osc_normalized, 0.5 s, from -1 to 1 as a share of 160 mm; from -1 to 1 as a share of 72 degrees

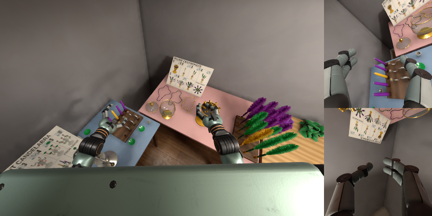R 450 -243 1178, 97 8 -25, -12 98 -17, 23, tips 0 -20 145, 12 20 147, -12 20 147. L 450 258 1118, 91 -17 -37, -39 -61 -69, 100, tips 0 60 146, 12 -57 147, -12 -57 147. Base. Camera 120 -1 1683, 54 -1 -84, -2 -100 0

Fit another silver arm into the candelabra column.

[0.000, 0.000, 0.000, 0.000, 0.000, 0.000, 0.62, 0.000, 0.000, 0.000, 0.000, 0.000, 0.000, 0.000, 0.000, 0.000, -0.009, 0.148, -0.634, 0.275, 0.090, -0.261, -0.08, 0.000, -0.066, 0.001, 0.000, 0.100, 0.000, 0.000, 0.100, 0.000, 0.000, 0.000, 0.000]
